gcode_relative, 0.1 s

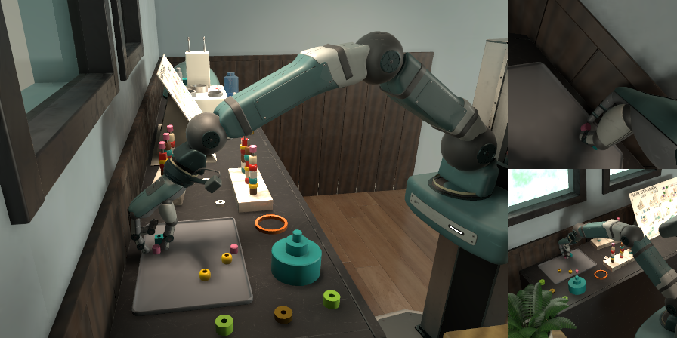R 780 8 20, 0 0 -100, 100 -1 0, 9, tips 15 29 124, 15 64 126, 6 43 74. Base. Camera 802 690 454, -28 -88 -39, -95 31 0

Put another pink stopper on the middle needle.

G91 G1 X0.0 Y0.0 Z0.0 A0.0 B0.0 C0.0 S3.7
M100 (thumb) -0.1 5.0 0.0
M100 (index) 0.7 -5.5 0.0
